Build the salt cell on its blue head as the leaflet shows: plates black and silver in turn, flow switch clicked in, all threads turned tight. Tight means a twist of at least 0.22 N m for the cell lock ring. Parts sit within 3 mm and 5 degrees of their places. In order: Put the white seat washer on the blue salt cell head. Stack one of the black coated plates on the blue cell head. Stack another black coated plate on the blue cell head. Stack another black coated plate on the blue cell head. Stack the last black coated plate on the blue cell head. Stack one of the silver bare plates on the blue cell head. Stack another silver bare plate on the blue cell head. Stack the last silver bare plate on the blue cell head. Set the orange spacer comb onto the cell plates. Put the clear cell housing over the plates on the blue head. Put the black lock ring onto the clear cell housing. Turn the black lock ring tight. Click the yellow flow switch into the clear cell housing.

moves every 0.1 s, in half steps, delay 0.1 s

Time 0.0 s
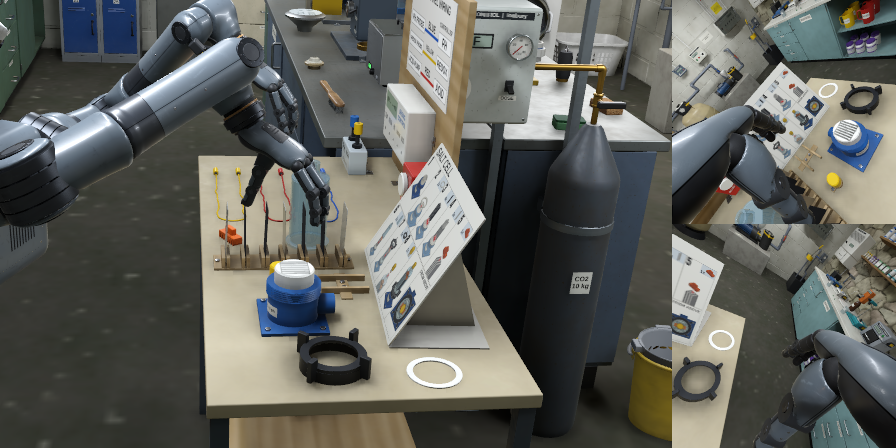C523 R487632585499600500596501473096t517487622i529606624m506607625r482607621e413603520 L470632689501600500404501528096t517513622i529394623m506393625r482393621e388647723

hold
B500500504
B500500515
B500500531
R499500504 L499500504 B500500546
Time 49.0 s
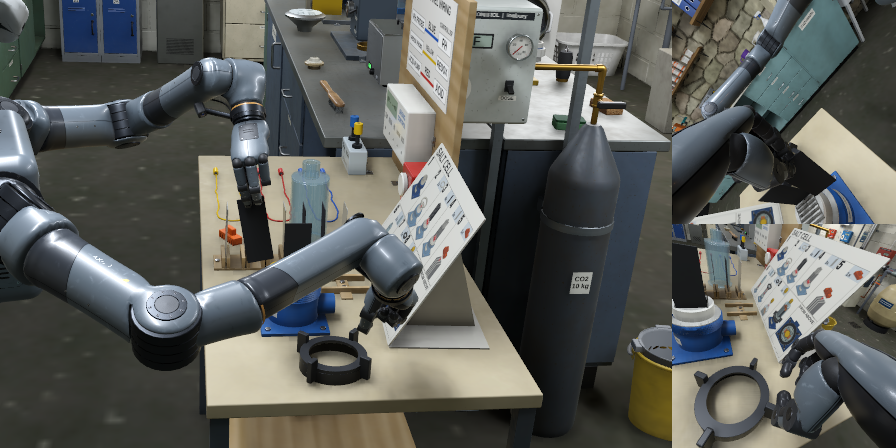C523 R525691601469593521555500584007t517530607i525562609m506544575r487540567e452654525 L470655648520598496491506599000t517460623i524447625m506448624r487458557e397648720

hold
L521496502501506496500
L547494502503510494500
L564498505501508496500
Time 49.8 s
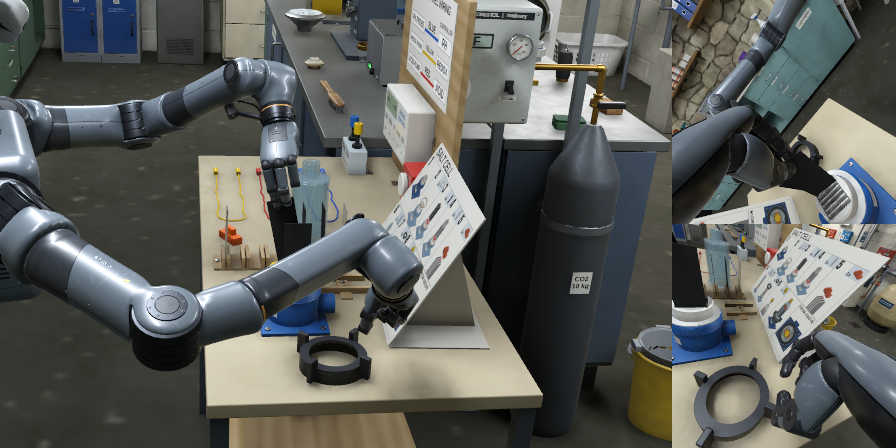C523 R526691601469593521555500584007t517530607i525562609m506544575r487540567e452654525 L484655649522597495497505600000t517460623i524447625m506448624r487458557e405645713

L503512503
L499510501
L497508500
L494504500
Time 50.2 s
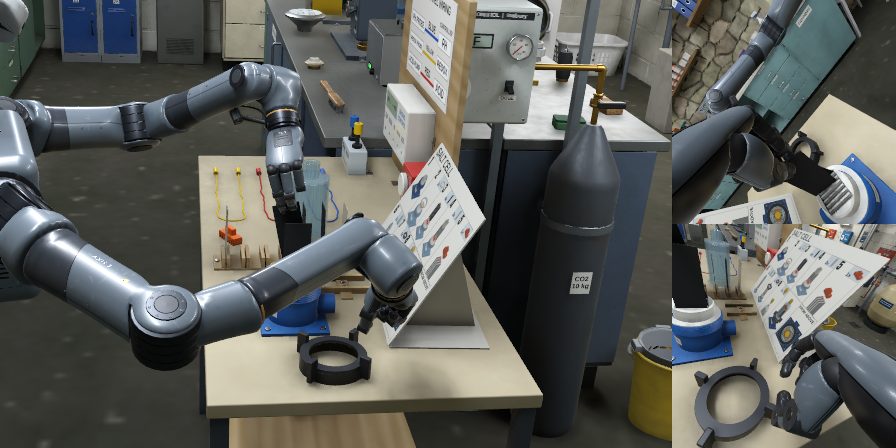C523 R525691601469593521555500584007t517530607i525562609m506544575r487540567e452654525 L486657650522597496497505600000t517460623i524447625m506448624r487458557e405646712

L492502500
L493500499
L497500500500500503500
L508502500500500511500
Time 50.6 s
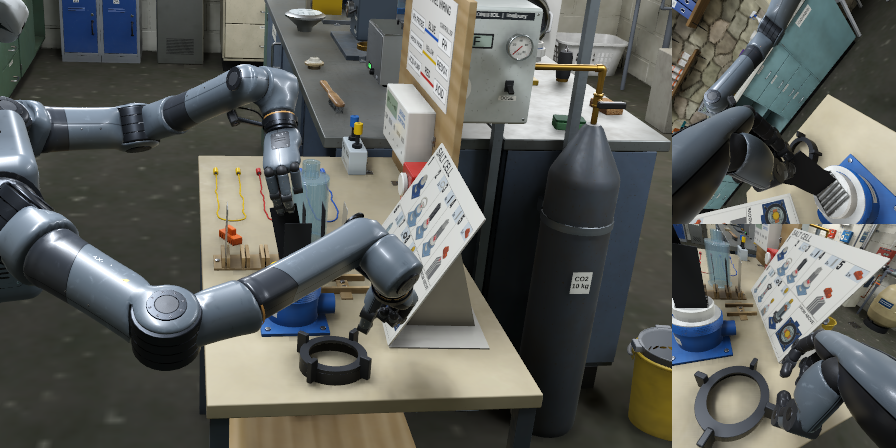C523 R525691601469593521555500584007t517530607i525562609m506544575r487540567e452654525 L485658650523597496497505600000t517460623i524447625m506448624r487458557e404647713

L521504502498500518500
L528508503497500520500
L528510503498500518500
L524512505498500516500
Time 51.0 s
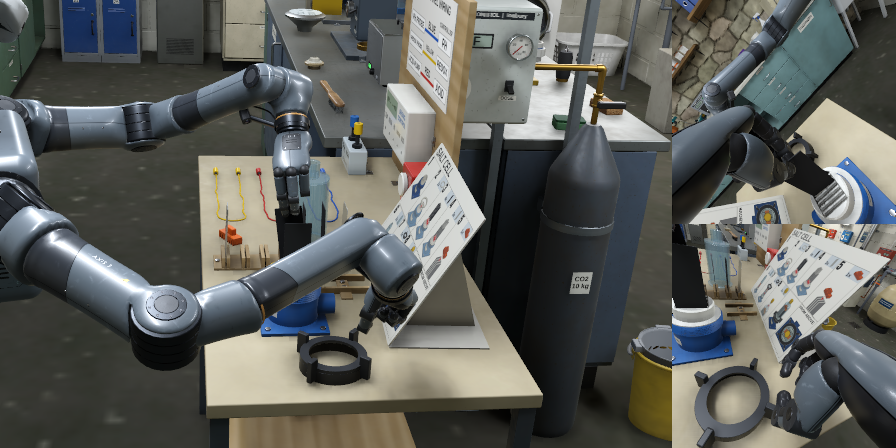C523 R525691601469593521555500584007t517530607i525562609m506544575r487540567e452654525 L487659650513599495496506600000t517460623i524447625m506448624r487458557e409645709

L520510503498498513500
L511508503
hold
L500500500500500500500
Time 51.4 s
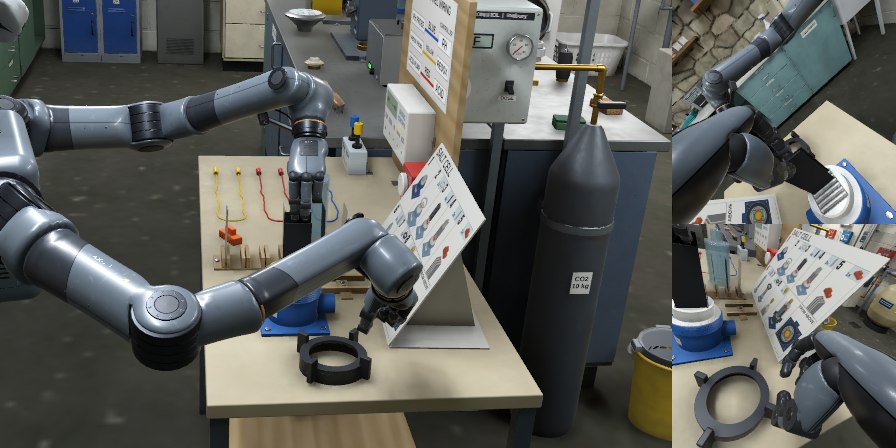C523 R525691601469593521555500584007t517530607i525562609m506544575r487540567e452654525 L492661651502600493495507600000t517460623i524447625m506448624r487458557e413643703

hold
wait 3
Lt501491497i500506498m500504498
L499498501t500499500i500501500m500501500
Lt500501500i500499500m500499500
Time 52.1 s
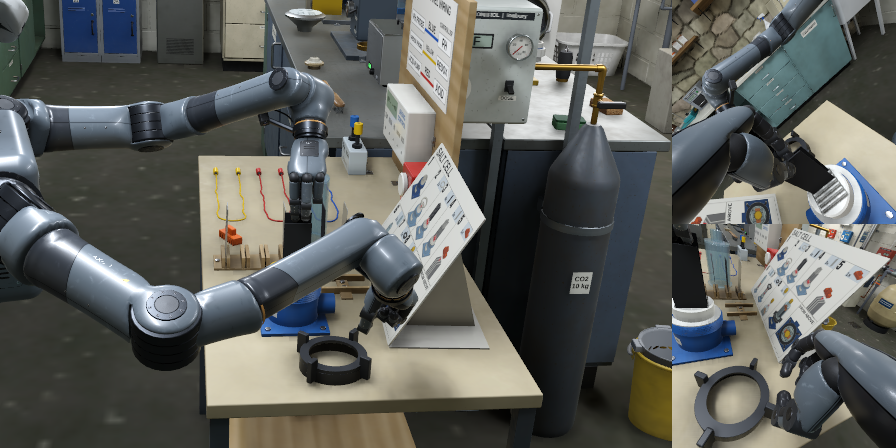C523 R525691601469593521555500584007t517530607i525562609m506544575r487540567e452654525 L492662651502600493495507600000t517460623i524447625m506448624r487458557e413643703

Lt500501500i500498500m500498500
Lt500502499i500498499m500498499
Lt500502500i500497500m500497500
Lt500508500i501492500m500490500r500501504
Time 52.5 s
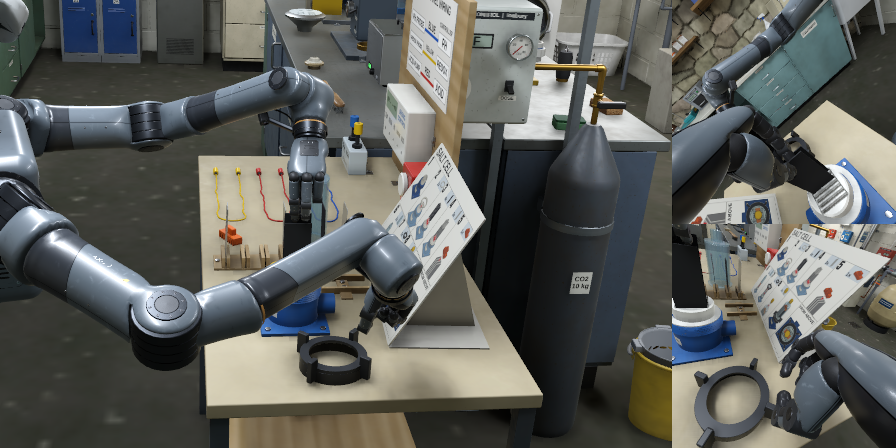C523 R525691601469593521555500584007t517530607i525562609m506544575r487540567e452654525 L492661651502600493495507600000t517462624i524445625m506446625r487458557e413643703

L500496500t500511500i501489500m500488500r500502506
L500470500500498500500t500508500r500502506e503480500
L500442506500490500500r500501505e500468506
L500436525501474501500r500500504e486472522
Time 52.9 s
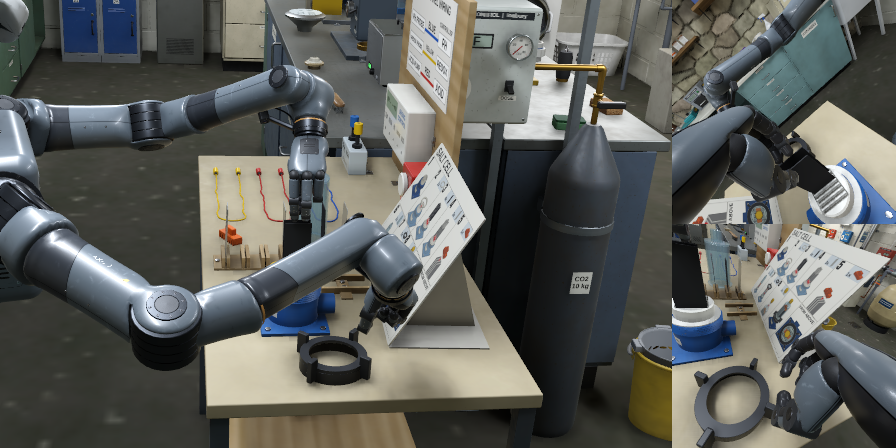C523 R525691601469593521555500584007t517530607i525562609m506544575r487540567e452654525 L492659651502600493494507600021t517472623i525434624m506434624r487460562e413641703

L498452547503458500500t500501500e471484542
L499484568503450500500e460502553
L502512579501446501500e450512557
L502524582501446501500
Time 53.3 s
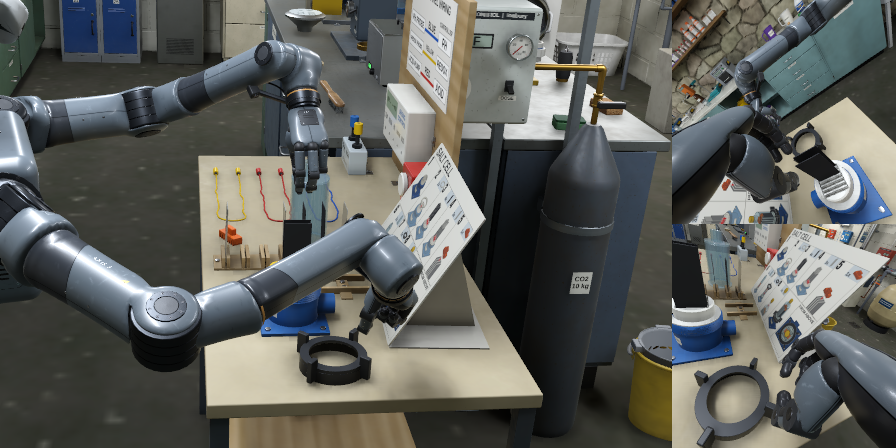C523 R525691601469593521555500584007t517530607i525562609m506544575r487540567e452655525 L492649658504600495472506596023t517473623i525433624m506433624r487460566e408637711

L500526581501446501500
L500528578501444501500
L502526579501444501500
L502526579501446501500
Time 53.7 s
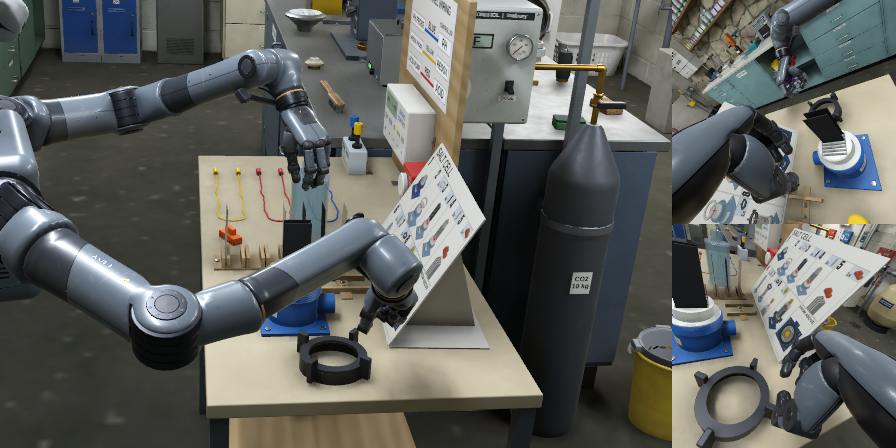C523 R525691601469593521555500584007t517530607i525562609m506544575r487540567e452654525 L492654675503600497436504577024t517473623i525433624m506433624r487460566e397641721

L503528581501446501500
L502528582501444501500
L500528581501444501500
L500530578501446501500
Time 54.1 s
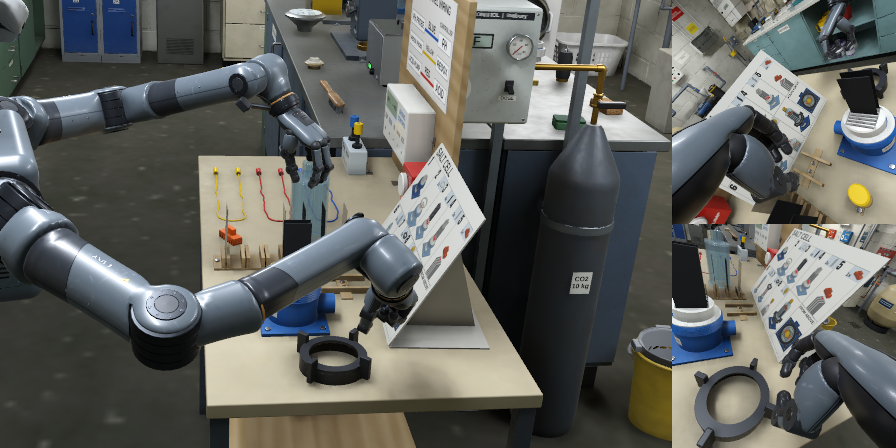C523 R525691601469593521555500584007t517530607i525562609m506544575r487540567e452654525 L493660693503600499411503545024t517473623i525433624m506433624r487460566e388642727

L501534575500446503500e476502512
L502542565501450501500e479504510
L502548548501456501500
L500552528501470501500
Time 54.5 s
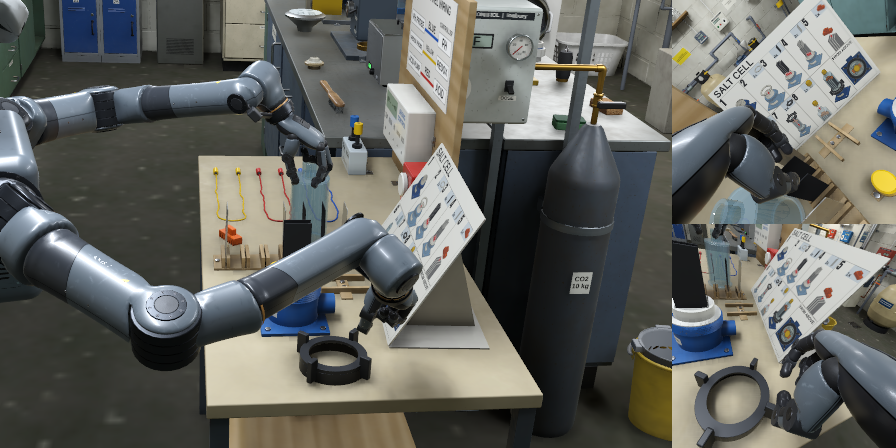C523 R525691601469593521555500584007t517530607i525562609m506544575r487540567e452654525 L493668711501600500400501502024t517473623i525433624m506433624r487460566e383643730

L500546514500484500500
L500530506500494500500
hold
hold
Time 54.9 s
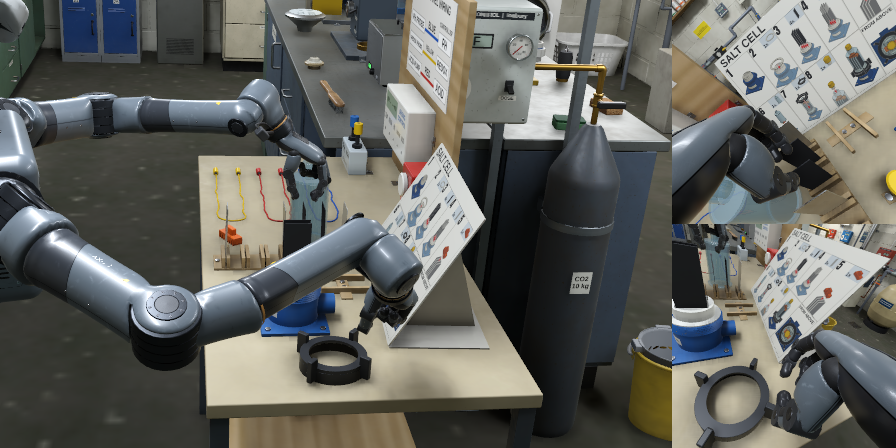C523 R525691601469593521555500584007t517530607i525562609m506544575r487540567e452654525 L493677715500600500401500486024t517473623i525433624m506433624r487460566e382647730

hold
hold
L499514499t500498500i500502500m500503500
L497526500t500496500i500504500m500505500
L496534499t500496500i500504500
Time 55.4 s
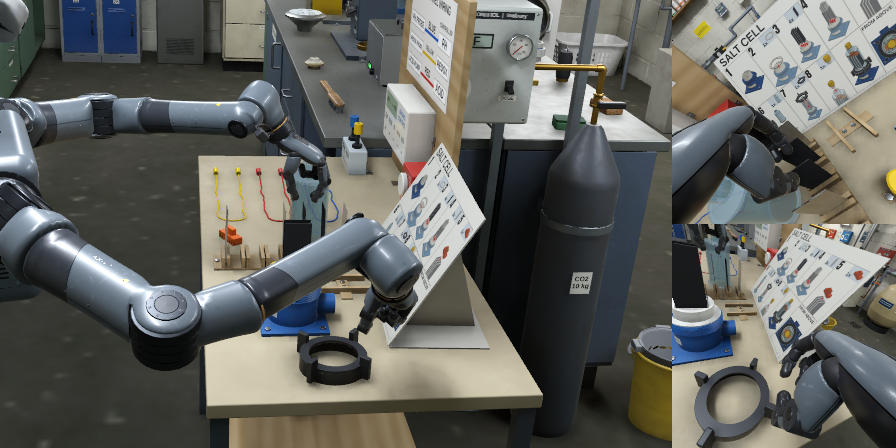C523 R525691601469593521555500584007t517530607i525562609m506544575r487540567e452654525 L493678715500600500401500486023t517473623i525433624m506434624r487460566e381647730

L499530499t500496500i500504500m500505500
L499520499t500497500i500504500m500505500
Lt500497500i500504500m500505500
Lt500497500i500505500m500505500
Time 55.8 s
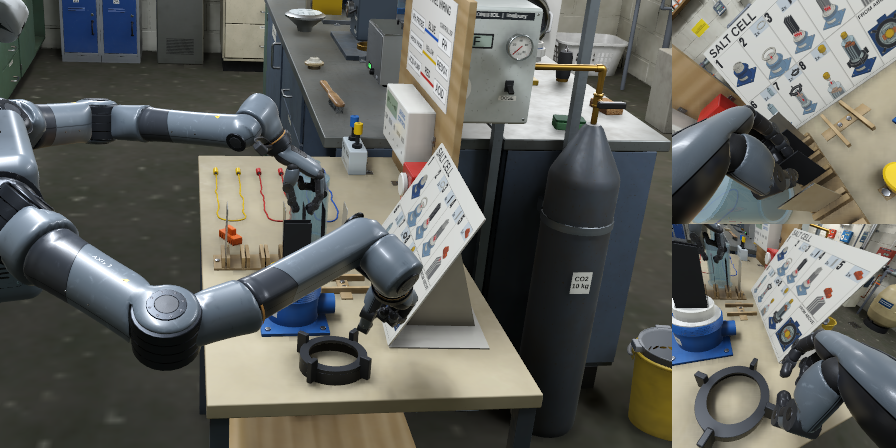C523 R525691601469593521555500584007t517530607i525562609m506544575r487540567e452654525 L493685715500600500401500486012t517468623i525438625m506440625r487460566e381650730

Lt500497500i500505500m500505500
Lt500496500i500505500m500505500
Lt500496500i500505500m500501500
Lt500496500i500505500
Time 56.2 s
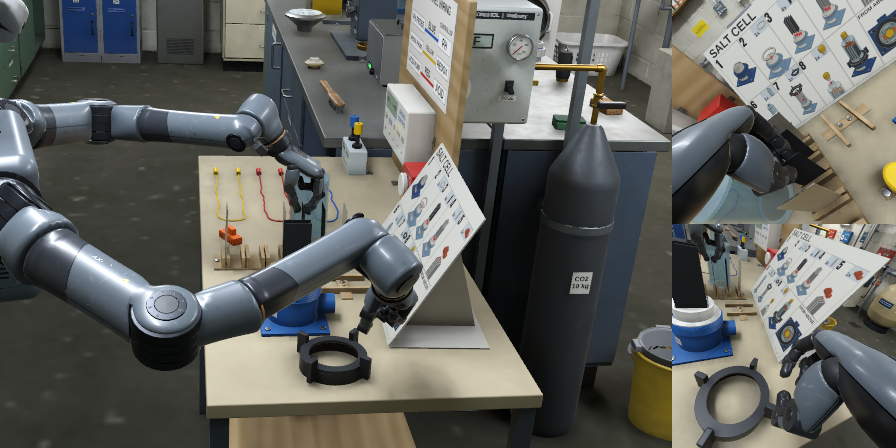C523 R525691601469593521555500584007t517530607i525562609m506544575r487540567e452654525 L493685715500600500401500487003t517464623i524444625m506445625r487460566e380650730

Lt500496500i500501500m500499499
L497496500t500496500
L497474500t500495498i500506498m500504498
L500450497500502500500t501489495i499511496m500509497r500500497
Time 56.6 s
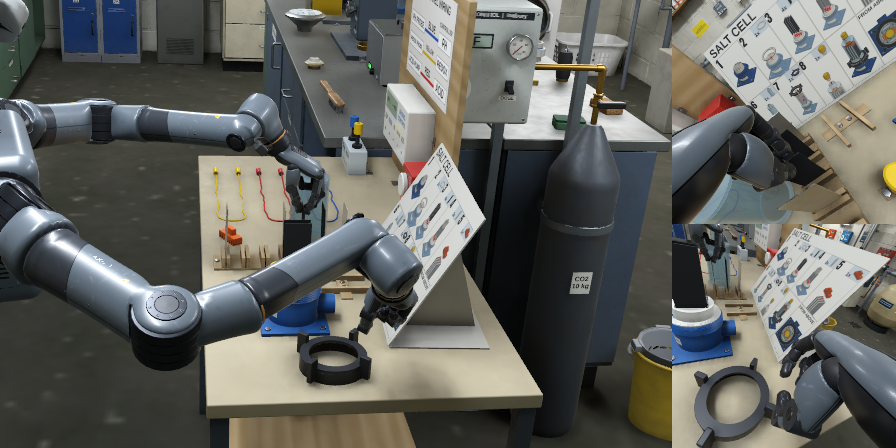C523 R525691601469593521555500584007t517530607i525562609m506544575r487540567e452654525 L493684715500600500401500487000t517461624i524445625m506444625r487460566e380650730

L500436483501512499500t502483492i499514494m500511495
L496440467503526500500i499510496r500500497
L491446453506540500500r500500497
L485452445506550497500r500500497
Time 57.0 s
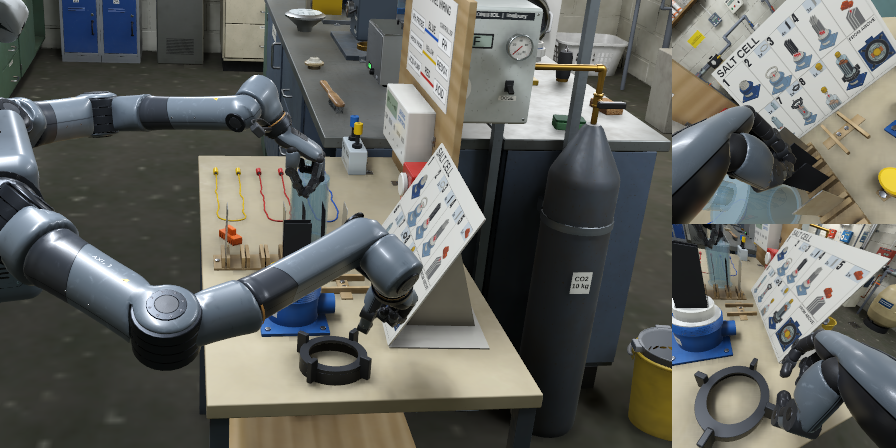C523 R525691601469593521555500584007t517530607i525562609m506544575r487540567e452654525 L492673712501600501400501496000t516457622i524449624m506451622r487460563e382646730

L475462437506554497500r500500497
L468470433506554497500r500500497e491484506
L461476432504552496500
L458478432503552497500t502493498i499506498m500502500r500499497
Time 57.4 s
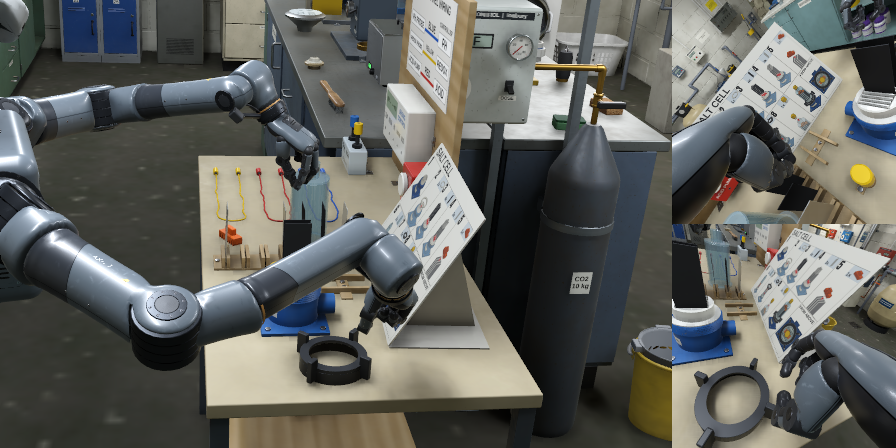C523 R525691601469593521555500584007t517530607i525562609m506544575r487540567e452654525 L488664699504600506406502534000t516457622i524449624m506451622r487460560e381642730

L460480430503554497500t501501500i500502499m500498501
L461480432504554496500t500502500i500501499m500498501r500499499
L460480433501554496500r500499501
L460480433500554494500i500501500r500499503
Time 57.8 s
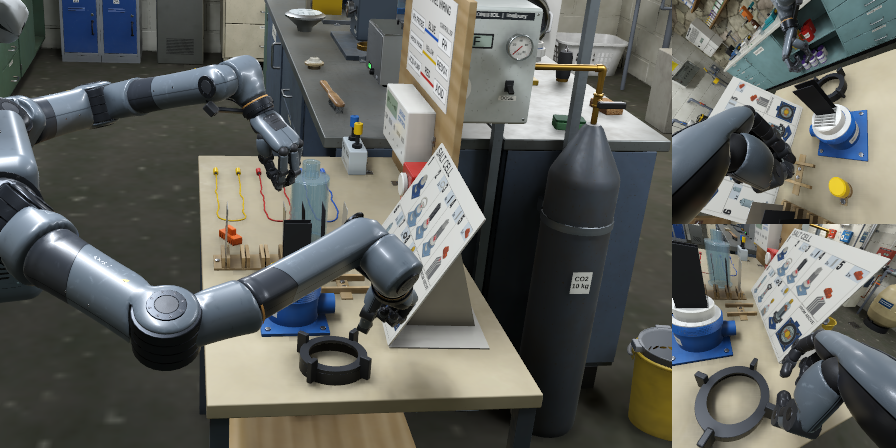C523 R525691601469593521555500584007t517530607i525562609m506544575r487540567e452654525 L479660684510599507426503567000t516460622i524448624m506449623r487459557e380641731

L460482433500554494500r500500503
L463482433501552496500i500502500
L468484433501550496500t501499500
L475488435499548496500t501498500i500502499r500500501
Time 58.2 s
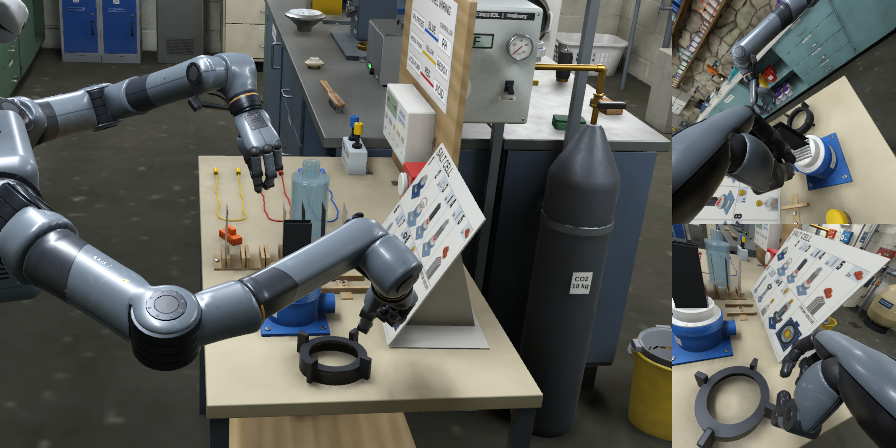C523 R525691601469593521555500584007t517530607i525562609m506544575r487540567e452654525 L471656670517599503458504591000t516460622i524448625m506449624r487458560e383642730

L488492442499540496500i500502499
L499496450499532496500
L506502458499520499500
L507504465500510500500
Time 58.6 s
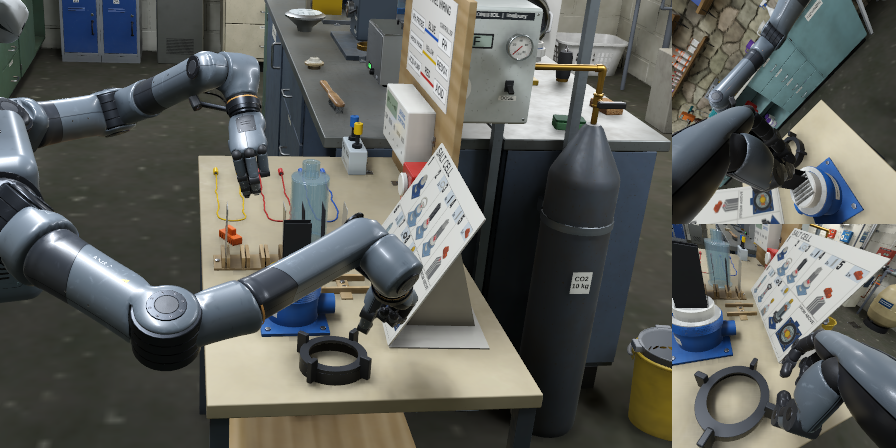C523 R525691601469593521555500584007t517530607i525562609m506544575r487540567e452654525 L469654657521598497487505599000t516460622i524449624m506448624r487458561e390644725

L506502477500502500500
hold
hold
hold
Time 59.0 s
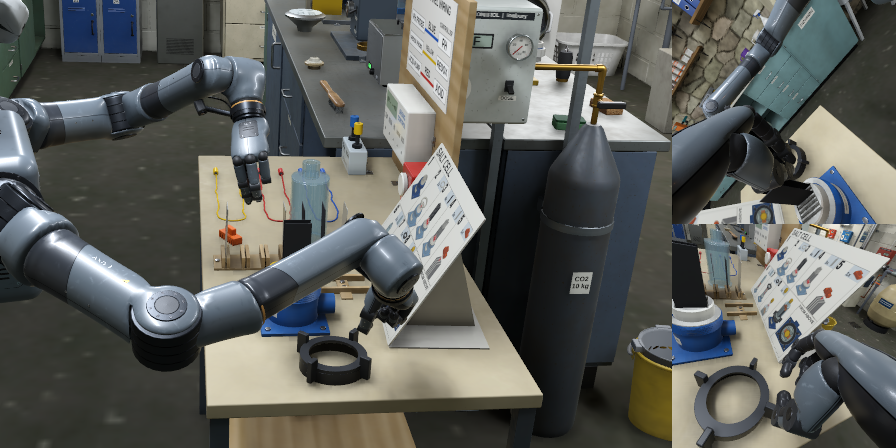C523 R525691601469593521555500584007t517530607i525562609m506544575r487540567e452654525 L470654652520598497491505599000t516460622i524449624m506448624r487458561e394644723

L503476511499488501500t501500500i500501500m500499500r500501501
L508456523500474503500t501505501i501494501m500493501r500501503e494466508
L516464543501462504500t500511501i501487500m500487501r500501505
L522488560500454506500t500512501i501485501m500486501r500500505
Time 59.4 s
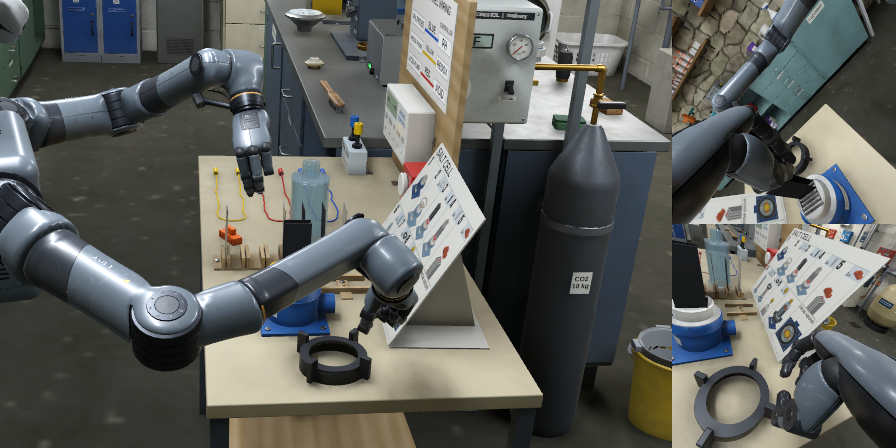C523 R525691601469593521555500584007t517530607i525562609m506544575r487540567e452655525 L471650654520598498482506598000t517461623i524447625m506446624r487459562e393641724

L526510572499450507500i501490499m500491500r500500503
L527524577499450507500i500495500
L529528575500450506500t500502500
L530530574499448504500
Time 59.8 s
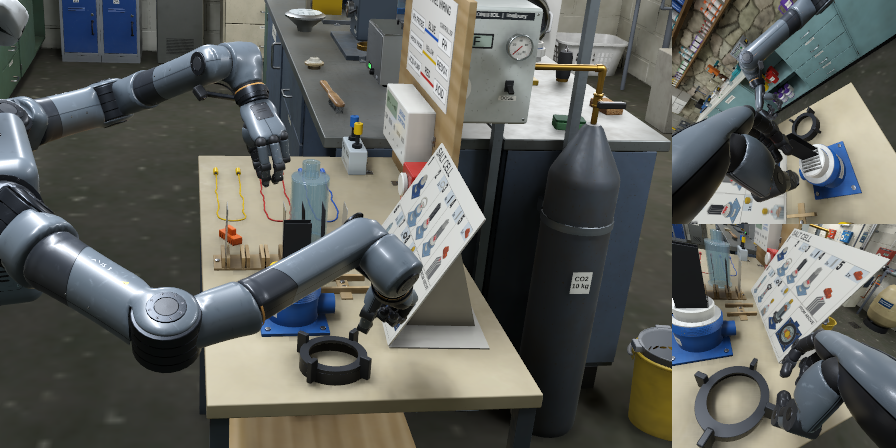C523 R525691601469593521555500584007t517530607i525562609m506544575r487540567e452655525 L476651669514599503449504586023t517472624i525434625m506433624r487460567e387639728

L529528572499448504500
L527530574497448506500
L527528577496448504500
L527530577496450504500
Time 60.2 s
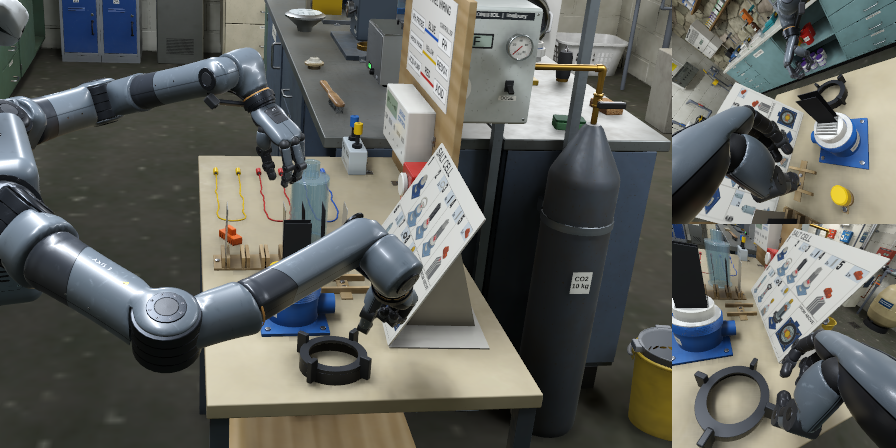C523 R525691601469593521555500584007t517530607i525562609m506544575r487540567e452655525 L482657685508600506420503560024t517473624i525432625m506433624r487460567e382640730

L529528575497450503500
L527530574497448503500
L526532572496448504500e497502500
L525538568494450503500e501504499
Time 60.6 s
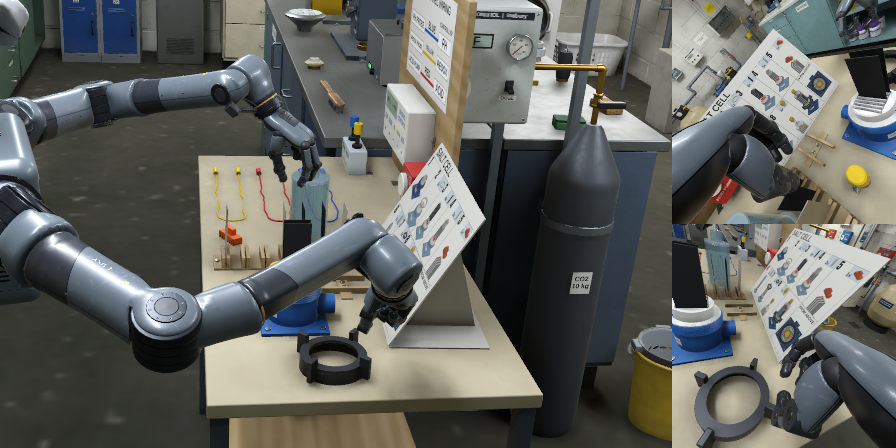C523 R525691601469593521555500584007t517530607i525562609m506544575r487540567e452655525 L488663701503600504403502526024t517473624i525432625m506433624r487460567e381641731

L521544555496454501500
L515552541497460500500
L510548524499474499500
L504544513500488500500
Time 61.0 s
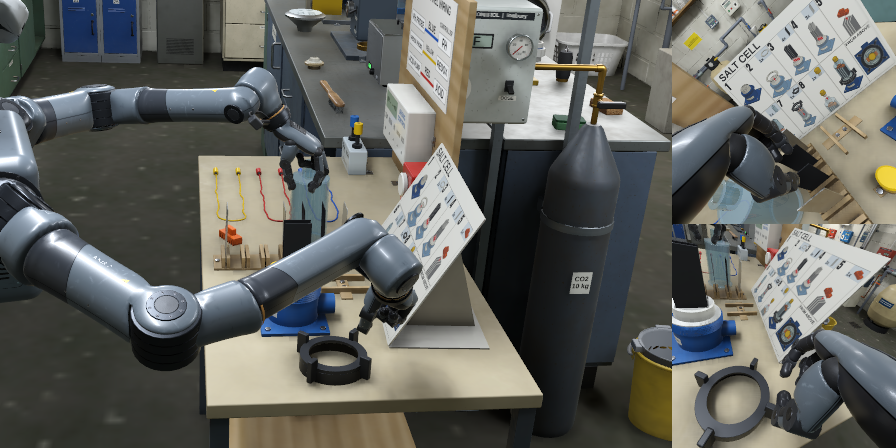C523 R525691601469593521555500584007t517530607i525562609m506544575r487540567e452655525 L492672713500600500400500492024t517473624i525432625m506433624r487460567e381643730

L501528504
hold
hold
hold
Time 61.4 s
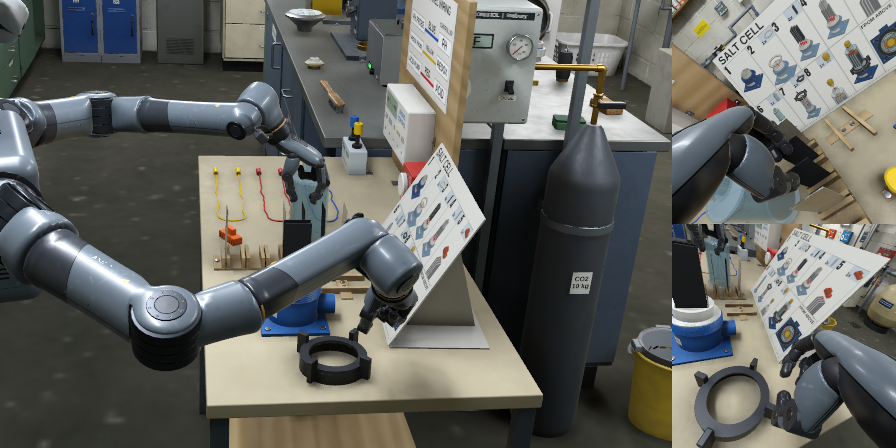C523 R525691601469593521555500584007t517530607i525562609m506544575r487540567e452654525 L493678715500600500401500486024t517473624i525432625m506433624r487460567e381646730

hold
L497512500t500497500i500504500m500503500
L497526500t500494500i499507500m500505500
L499534499
L499530499500502500500t500495500i499507499m500505500
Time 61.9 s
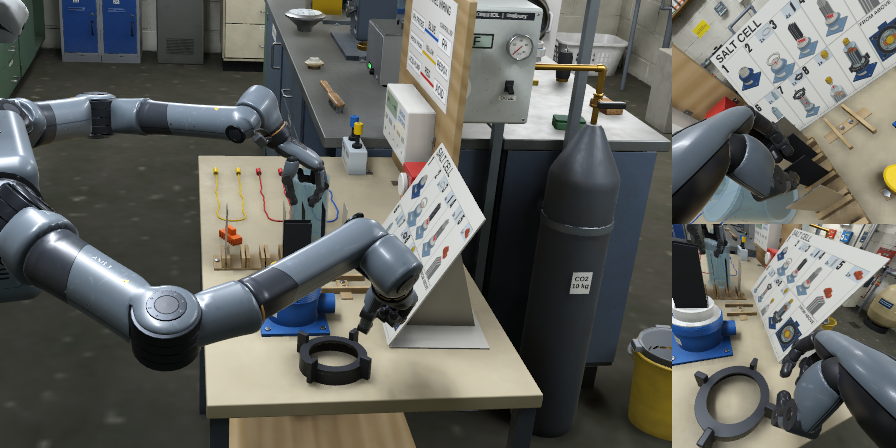C523 R525691601469593521555500584007t517530607i525562609m506544575r487540567e452654525 L492681715500600500401500486019t517471624i525436625m506435624r487460567e380647730

L499518499t500495500i499507499m500505500
Lt500496500i499506500m500505500
Lt500495500i500501500m500505500
Lt500495500i500499500m500505500
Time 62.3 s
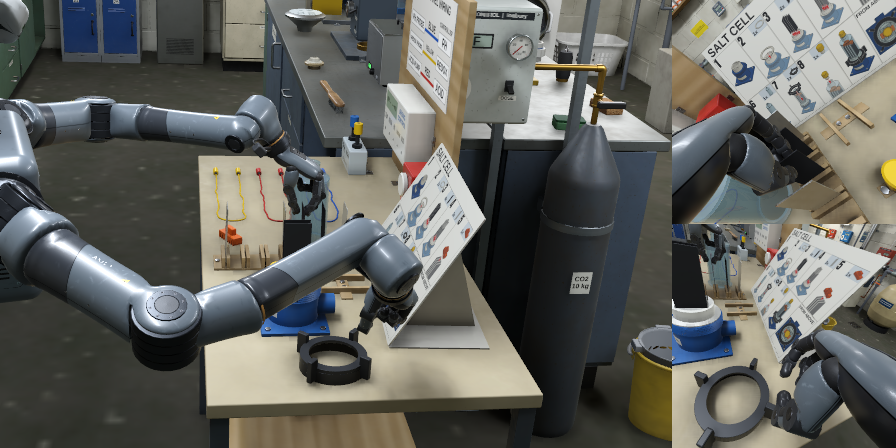C523 R525691601469593521555500584007t517530607i525562609m506544575r487540567e452654525 L492685715500600500401500487007t517465624i524443625m506441625r487460567e380649730

Lt500495500m500505500
Lt500499499i500503499m500501499
Lt501494497i499506498m500504497r500500499
Lt502488495i499509497m500507496r500500497
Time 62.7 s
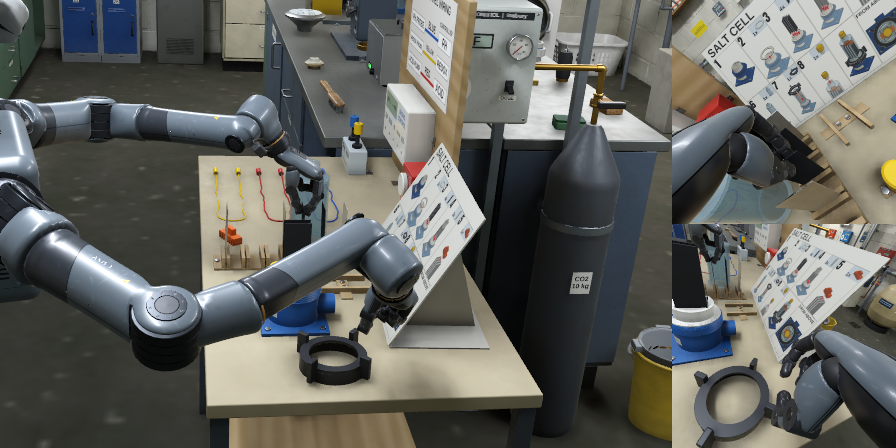C523 R525691601469593521555500584007t517530607i525562609m506544575r487540567e452654525 L492685715500600500401500487000t517460624i524442625m506444626r487460567e380649730

L500494500t502483493i499511496m500509495
L499472499r500500497
L499446499499502499500t502485494r500500497
L499434484501514499500r500500497
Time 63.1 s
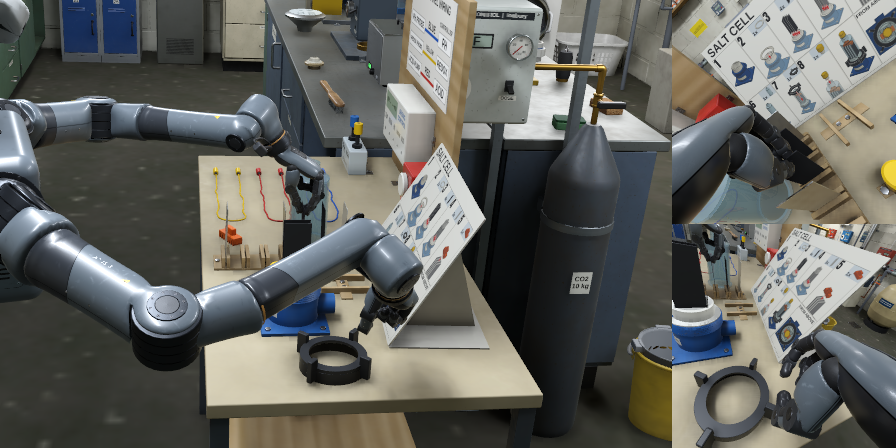C523 R525691601469593521555500584007t517530607i525562609m506544575r487540567e452655525 L492684715500600500401500487000t517458622i524445624m506445624r487460564e380648730

L499438470503526500500r500500497
L495438458504540499500r500500497
L489440449506548497500e504470501
L478448443506552497500m500507497r500499498
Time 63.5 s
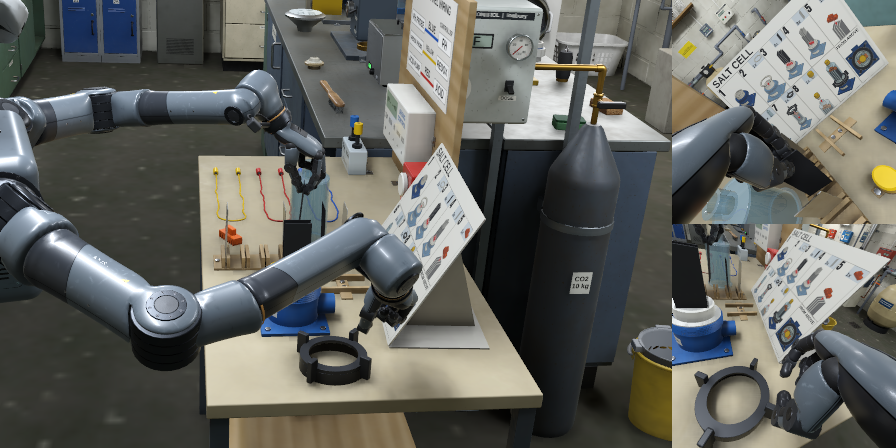C523 R525691601469593521555500584007t517530607i525562609m506544575r487540567e452654525 L492670709501600502400501505000t517458622i524445624m506445624r487459560e382643730

R499498499 L470458437506554497500
L463470433506554497500
L461478432504552496500r500499499
L460486430503552494500
